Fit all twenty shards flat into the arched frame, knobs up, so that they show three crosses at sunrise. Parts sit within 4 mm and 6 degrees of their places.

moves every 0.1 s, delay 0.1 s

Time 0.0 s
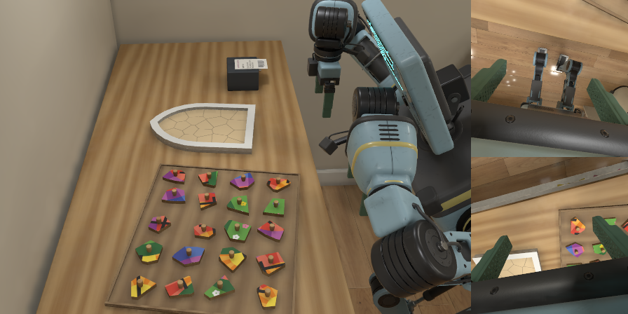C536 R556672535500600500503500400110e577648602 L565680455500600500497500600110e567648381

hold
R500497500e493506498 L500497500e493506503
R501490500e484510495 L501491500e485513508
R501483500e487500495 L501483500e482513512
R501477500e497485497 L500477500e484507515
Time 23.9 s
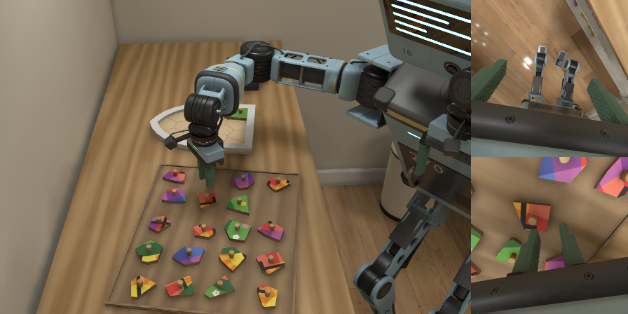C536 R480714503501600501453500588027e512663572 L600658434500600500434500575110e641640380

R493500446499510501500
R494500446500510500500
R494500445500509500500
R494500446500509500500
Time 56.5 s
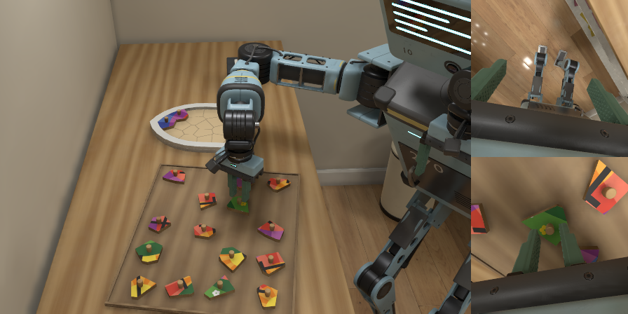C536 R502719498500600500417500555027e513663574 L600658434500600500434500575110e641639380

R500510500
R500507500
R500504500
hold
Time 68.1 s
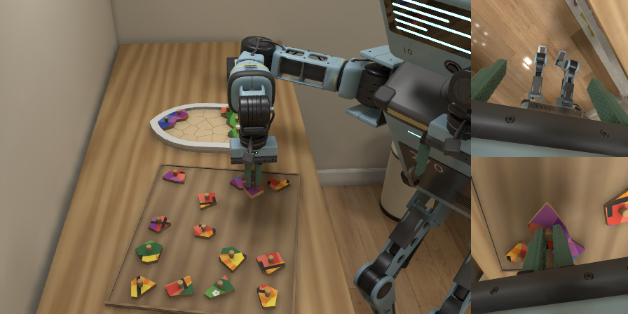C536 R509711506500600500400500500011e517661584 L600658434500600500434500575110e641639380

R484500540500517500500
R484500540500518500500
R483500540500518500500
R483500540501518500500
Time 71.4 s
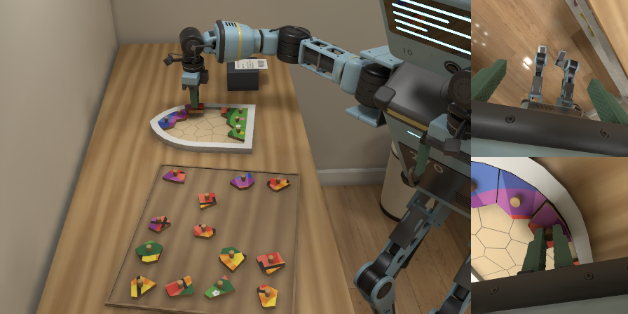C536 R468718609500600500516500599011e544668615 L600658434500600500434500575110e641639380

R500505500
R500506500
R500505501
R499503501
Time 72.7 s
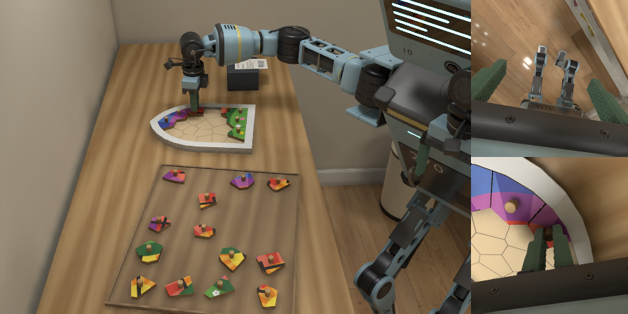C536 R467721609500600500516500599019e544668615 L600658434500600500434500575110e641639380

hold
hold
R500495500500499500500
R500487500500498500500
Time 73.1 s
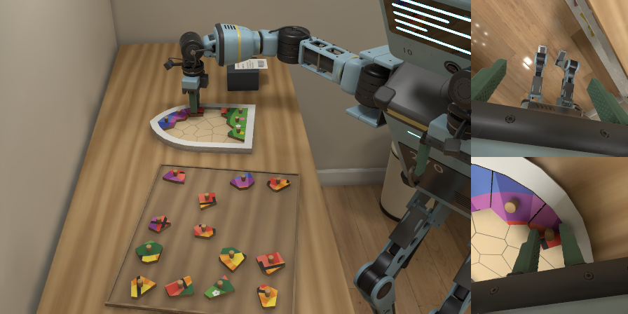C536 R467720609500600500516500599027e544668615 L600658434500600500434500575110e641639380

R502484495500497500500
R504487488501495500500
R507492476500494500500e503503501
R512496464500494500500e504503501
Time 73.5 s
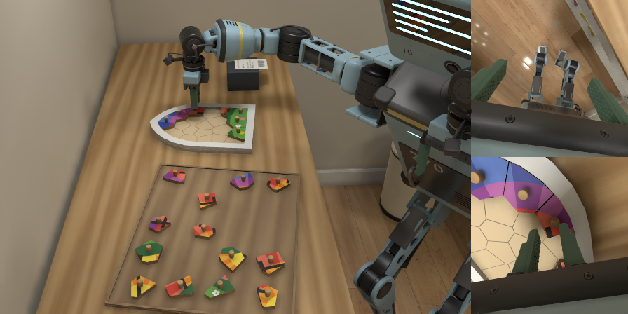C536 R469715605500600500510500599027e544667615 L600658434500600500434500575110e641639380

R515498456500494500500e503502501
R517500451500493500500e500501500
R518501447500493500500e496500497
R518501447499493499500e493499495
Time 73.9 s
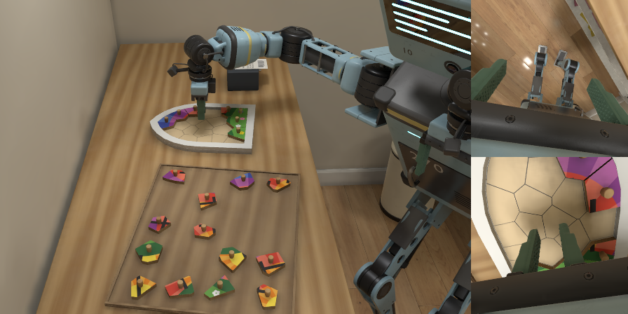C536 R476714583499600501499499600027e544668616 L600658434500600500434500575110e641639380

R517500447499494499500
R517500447500494500500
R517500446500493500500
R517500447499493499500
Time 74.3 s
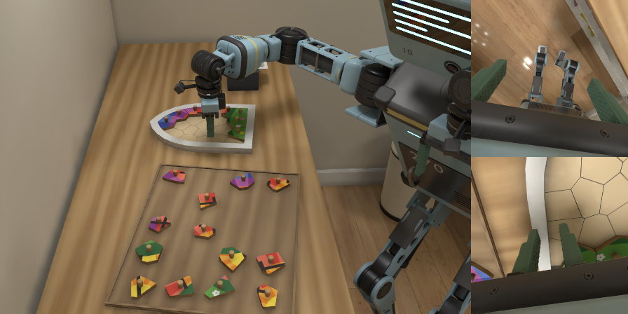C536 R482714562499600501491499600027e541667613 L600658434500600500434500575110e641639380

R518500447499493499500
R518500447500493500500
R518500447500494500500
R517500447499494500500
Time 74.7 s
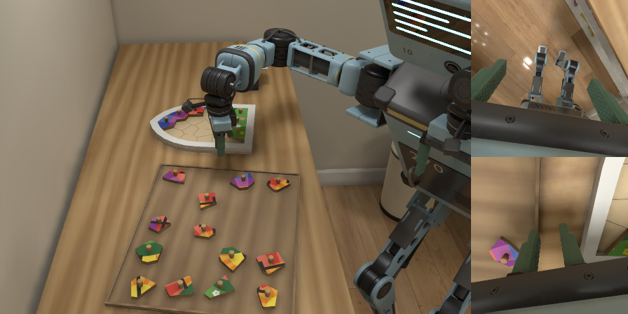C536 R491714536500600501479499598027e529665602 L600658434500600500434500575110e641639380

R517500447499493500500e476492469 Le500500500
R518500447500493500500e476490465
R518499447500493500500
R518500447500493499500
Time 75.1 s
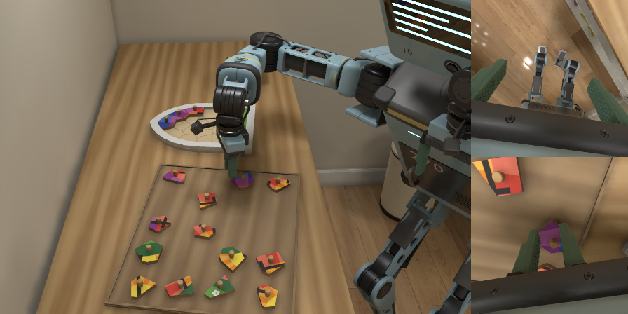C536 R498714513500600501469499595027e518661586 L600658434500600500434500575110e641639380

R517500448499494500500
R517500448499494500500e483492454
R518500447500493500500
R518499447500493500500
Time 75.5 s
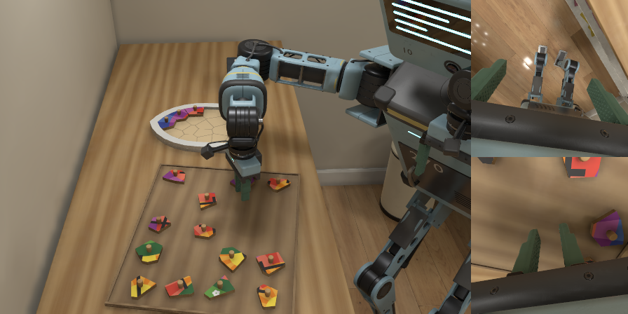C536 R506714490500600500460500592027e511658566 L600658434500600500434500575110e641639380

R518500448499494500500
R517500447499494500500
R517500448500493500500
R517500450500493500500e503497450
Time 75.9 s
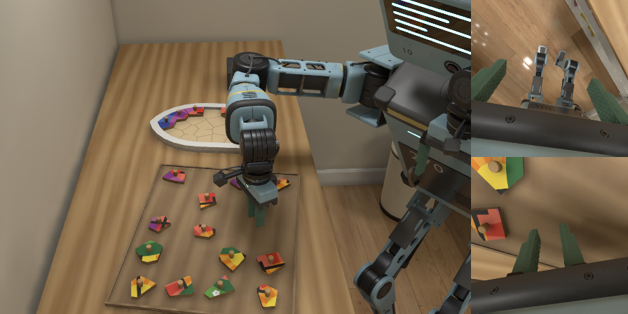C536 R513714467500600501451500587027e509658543 L600658434500600500434500575110e641639380

R515502455499494500500e506496455
R513505463499494500500
R509506474499495500500
R505508485500496500500
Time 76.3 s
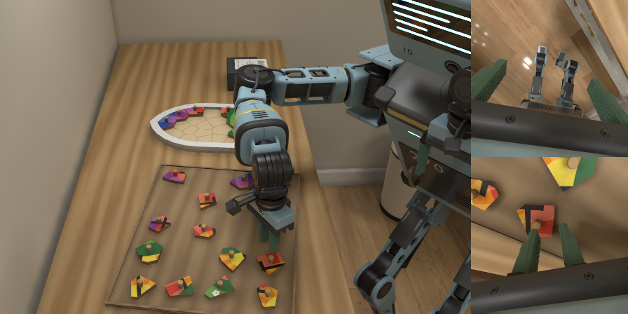C536 R518716451501600500444500583027e511657529 L600658434500600500434500575110e641639380

R502505492
hold
hold
R500500500
hold
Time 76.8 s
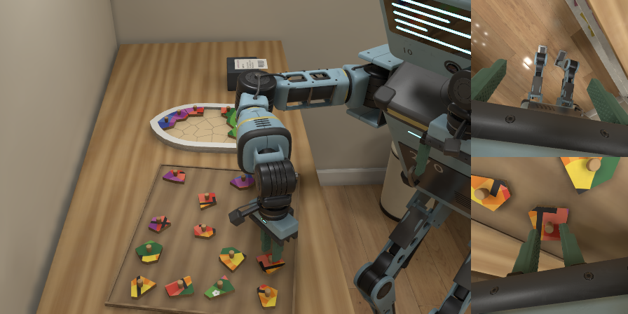C536 R519717448500600500442500581027e512659524 L600658434500600500434500575110e641639380

R500502500
R500507500
R500510500
R500510500
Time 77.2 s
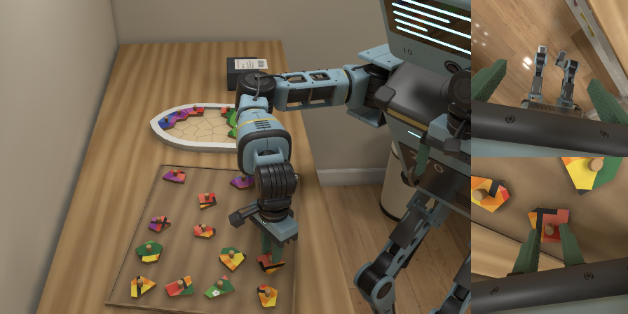C536 R519720448501600500442500582027e512660524 L600658434500600500434500575110e641639380

R500508500
R500506500
R500503500
hold
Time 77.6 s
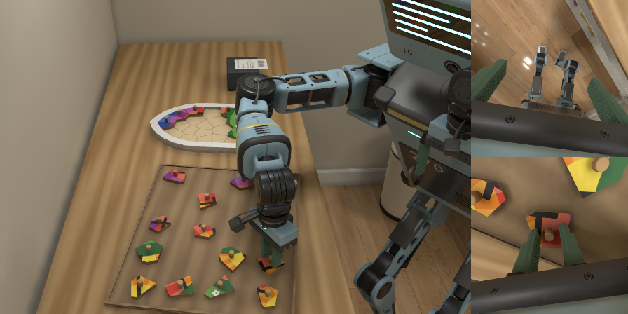C536 R519723448500600500442500582027e512661524 L600658434500600500434500575110e641639380

R500500500500500500480
hold
hold
hold
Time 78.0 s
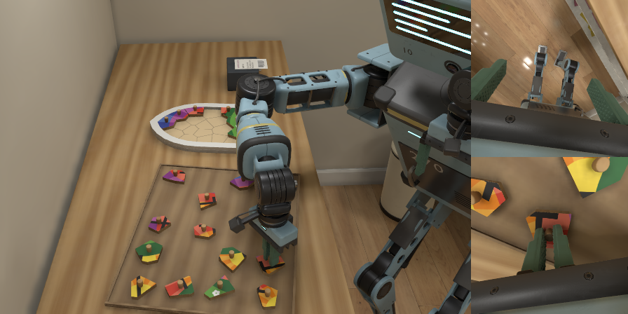C536 R519723448500600500442500582011e512661524 L600658434500600500434500575110e641639380

hold
R500500500500500500496
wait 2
R500490500
R500480501
R499476506
R496478513500502500500
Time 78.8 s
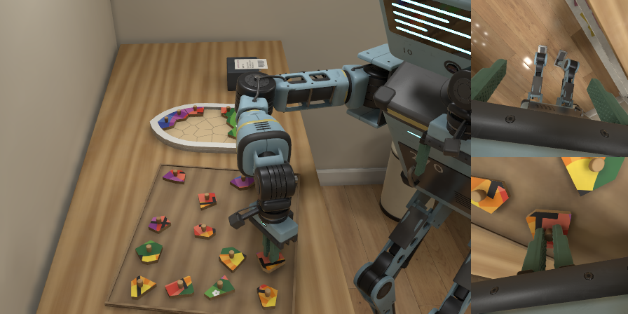C536 R519718448500600500442500582011e512659524 L600658434500600500434500575110e641639380

R493485525500503500500
R490491537500503500500
R488496547500503500500
R487499553500503500500
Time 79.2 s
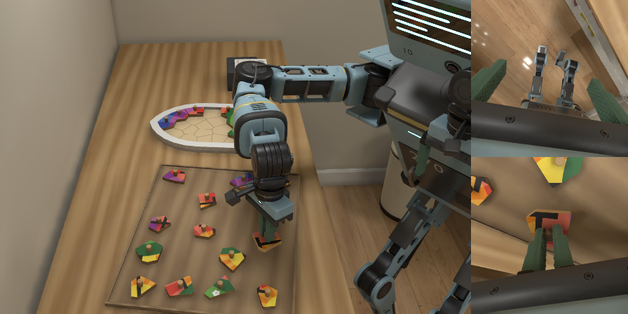C536 R516711461500600499445500584011e509657541 L600658434500600500434500575110e641639380

R486500555501503500500e500500555
R486500555501503500500e503501554
R487500554501503499500e507504554
R487501555501503499500e513505553
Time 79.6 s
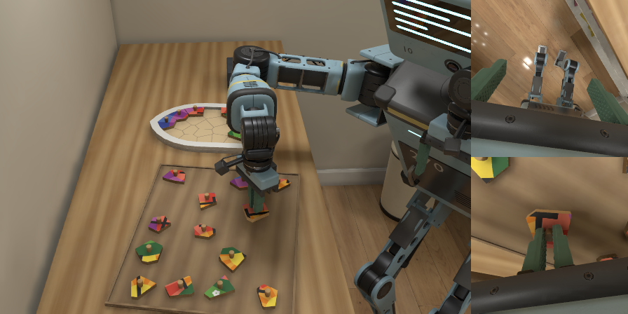C536 R510711485500600500449500586011e511658565 L600659434500600500434500575110e641640380

R486500554500503500500
R486500555500503500500
R486499554501503500500
R486500555501503500500
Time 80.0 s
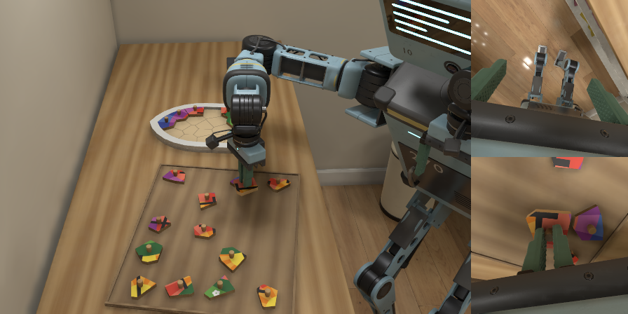C536 R504711509500600499453501589011e519661587 L600658434500600500434500575110e641639380

R486501554500503500500
R486500555500504500500
R486500555501504500500
R487500555501503500500
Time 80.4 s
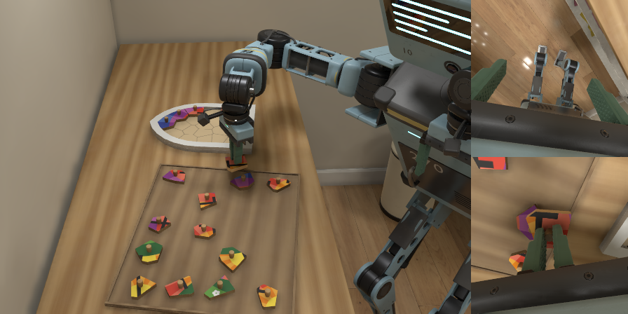C536 R499711530500600499457501591011e528664601 L600658434500600500434500575110e641639380

R486500554500503500500
R486500554500503500500e528509524 Le500500500
R486500555501503500500e526510519
R487500555501503500500
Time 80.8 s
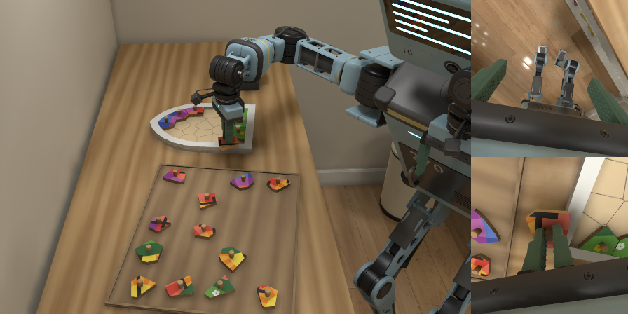C536 R494711554500600499462501592011e541667613 L600658434500600500434500575110e641639380

R487500554500503500500
R486500554500503501500
R486500554501504501500e515505508
R487500554501504500500e512506506
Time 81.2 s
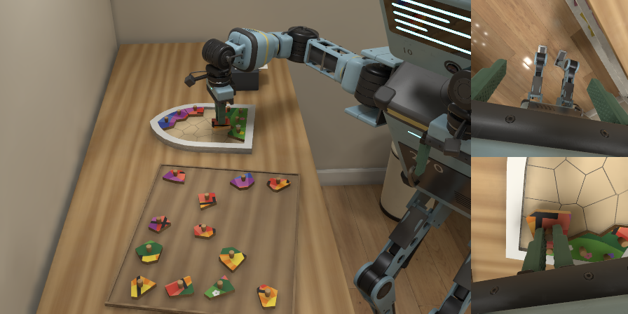C536 R487711581500600499467501594011e553670620 L600658434500600500434500575110e641639380

R487500551500503500500
R488501546500503500500
R491504535501503500500
R494508524501502501500
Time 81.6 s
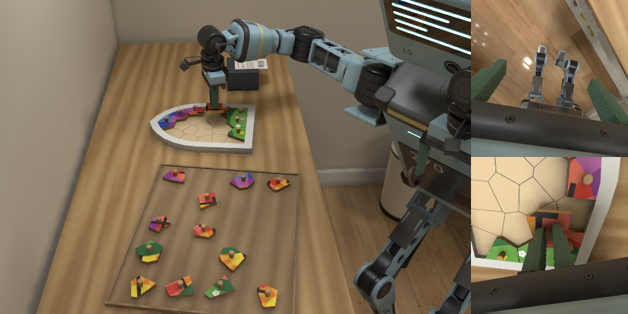C536 R483711601501600499471501596011e555671622 L600658434500600500434500575110e641639380

R496512514501502501500
R498514507
R499510502
Re499504499
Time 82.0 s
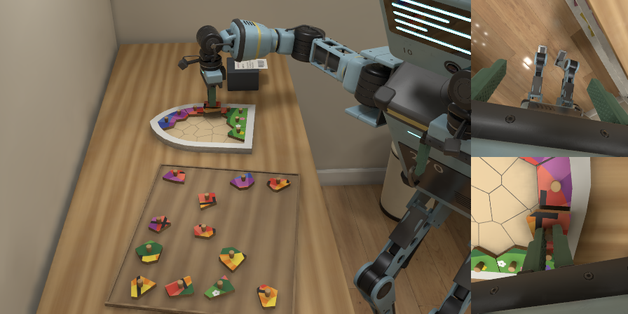C536 R481717608500600500474500596011e556670622 L600658434500600500434500575110e641639380

hold
hold
hold
R500501499
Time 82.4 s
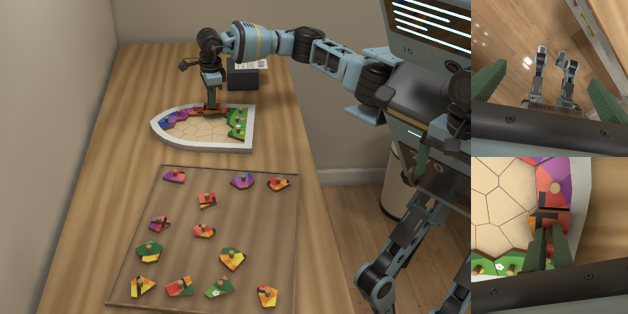C536 R481717608500600500474500596011e556671622 L600658434500600500434500575110e641639380

R500502499
R500503499
R500505500
R500506500
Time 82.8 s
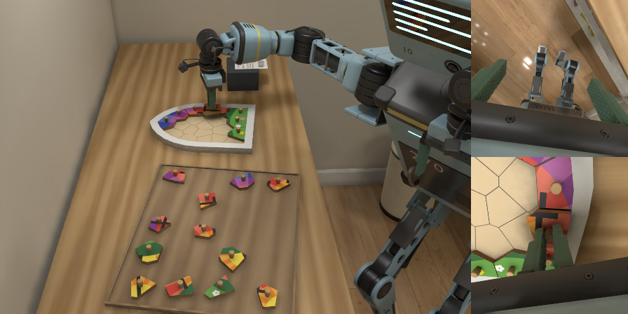C536 R481718608500600500474500596011e556671622 L600658434500600500434500575110e641639380

R500505500
R500504501
R500503501
R500502501
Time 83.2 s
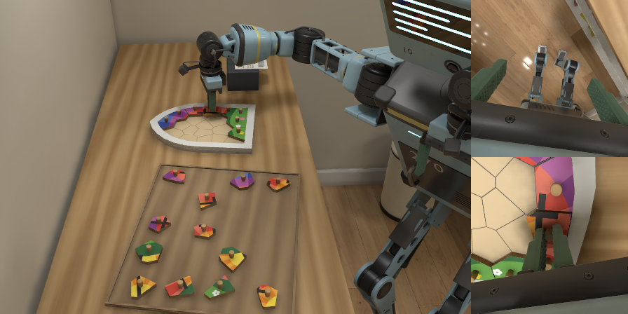C536 R481720608500600500474500596011e556671622 L600658434500600500434500575110e641639380

R500502500
hold
hold
hold
R500500500500500500516
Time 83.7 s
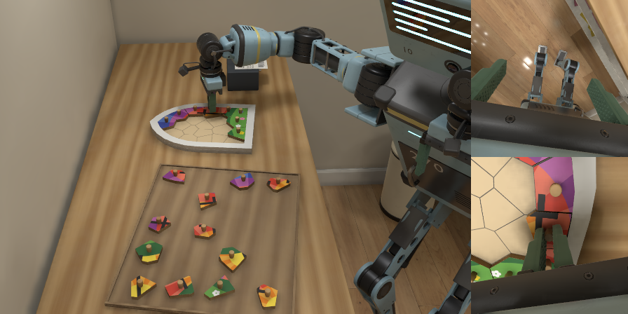C536 R481721608500600500474500596011e556671622 L600658434500600500434500575110e641639380

hold
hold
hold
R500495500500501500500
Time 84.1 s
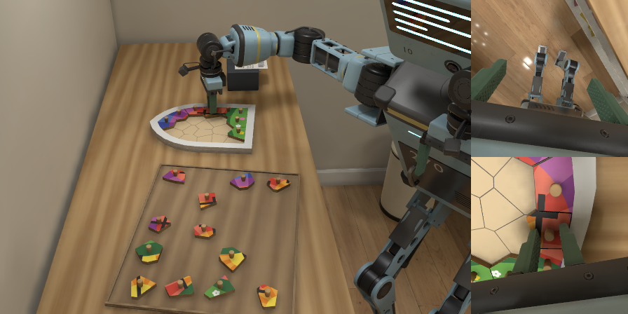C536 R481721608500600500474500596027e556671622 L600658434500600500434500575110e641639380

R500487500500502500500
R501484495500503500500
R501487487500506500500
R501492476500508500500
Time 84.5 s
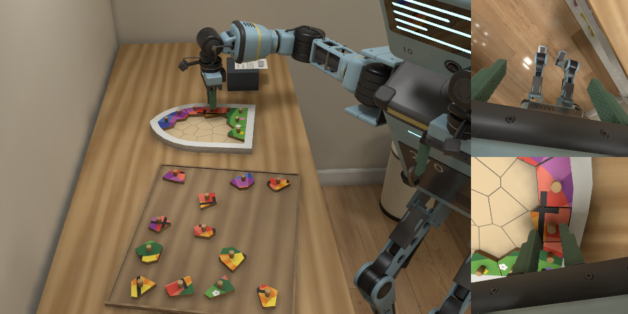C536 R481716606500600500478500597027e556671622 L600658434500600500434500575110e641639380

R502496464500508500500e493502496
R503499454500508500500
R503499448500508499500
R504500446500508499500
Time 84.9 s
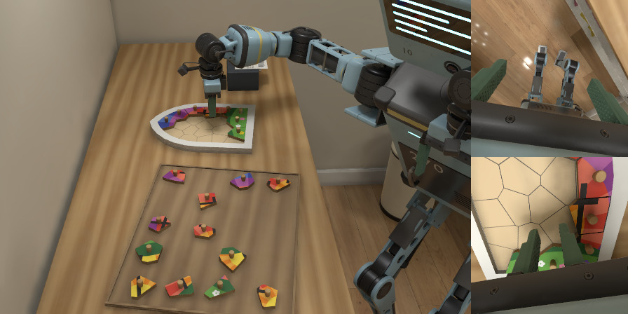C536 R482714590499600500490500600027e552671620 L600658434500600500434500575110e641639380

R504500445499508500500
R504500445499508500500
R503500446500509500500
R503500445500509500500
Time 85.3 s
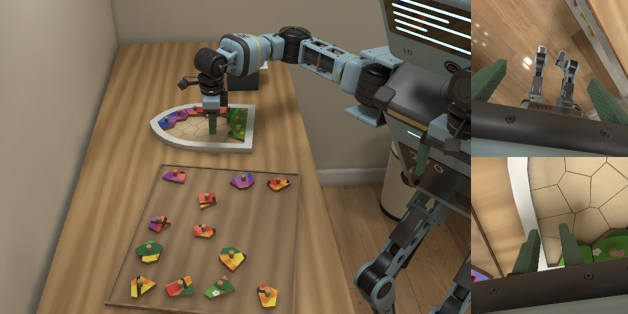C536 R484714563500600501504499600027e541667613 L600658434500600500434500575110e641639380

R503500445499508500500
R504500445499508500500
R504500446500508500500
R504500445500508500500e472492468
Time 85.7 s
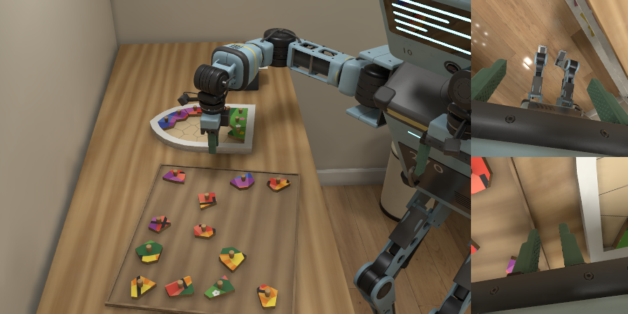C536 R485714539500600501517499599027e528665601 L600658434500600500434500575110e641639380

R503500445499508500500e474490465 Le501499500
R503499445499508500500
R503499446500509500500
R504500446500508500500
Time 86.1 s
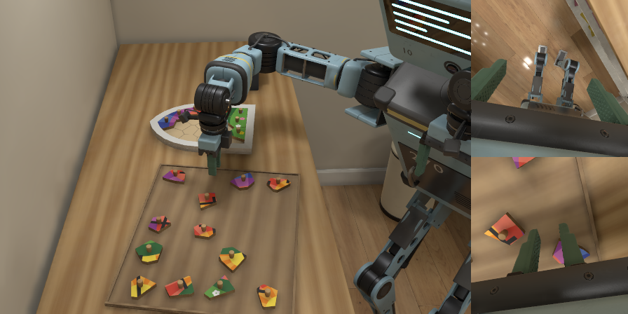C536 R486714515500600500529500596027e517661584 L600658434500600500434500575110e641639380

R504501446499508500500
R504500445499508500500
R504500446500508500500e487493450
R503500446500508500500e491493450
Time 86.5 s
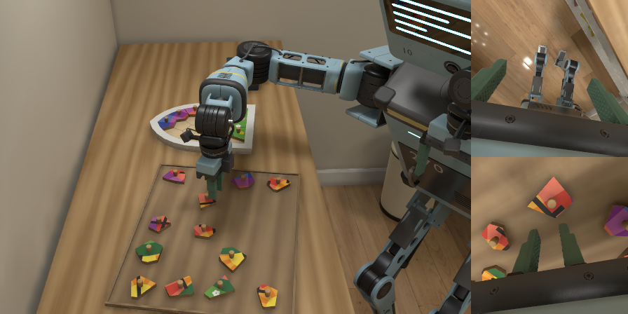C536 R488715491500600500541499591027e510659564 L600658434500600500434500575110e641639380

R503499446499508500500e494496449
R504500445499508500500e498497450
R504499445500508501500
R504500446500508501500
